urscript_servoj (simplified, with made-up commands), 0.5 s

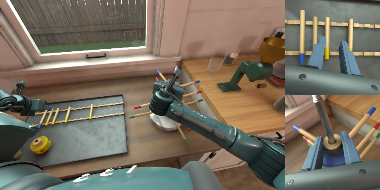R joints 56 2 -79 88 -14 -86 -98, 569 61 247, 94 -5 -34, -5 -100 0, 30. L joints 65 105 -106 98 -109 19 30, 321 621 113, 50 18 -85, 35 -94 0, 25. Torso joints 489. Base. Head 21 45. Camera 105 29 619, 66 25 -71, 36 -93 0
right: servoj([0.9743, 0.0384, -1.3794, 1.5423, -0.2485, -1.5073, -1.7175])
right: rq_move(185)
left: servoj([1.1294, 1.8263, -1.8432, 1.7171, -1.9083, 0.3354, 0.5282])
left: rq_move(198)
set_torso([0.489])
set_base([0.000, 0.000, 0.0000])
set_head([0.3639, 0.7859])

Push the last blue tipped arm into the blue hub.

right: servoj([0.9706, -0.0132, -1.3707, 1.4844, -0.2642, -1.5685, -1.6938])
right: rq_move(208)
left: servoj([1.0713, 1.7639, -1.9077, 1.4874, -1.7043, 0.2219, 0.4723])
set_base([0.000, 0.000, -0.0003])
set_head([0.3614, 0.7854])
